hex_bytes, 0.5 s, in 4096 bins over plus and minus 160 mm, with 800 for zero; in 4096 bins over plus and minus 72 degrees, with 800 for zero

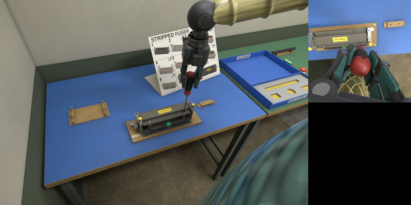R 145 431 571, 0 100 0, 100 0 -1, 31. Base. Camera 671, 2 69 72, 100 -3 0

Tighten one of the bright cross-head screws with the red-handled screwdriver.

81381C80180480BE24CE5800800800
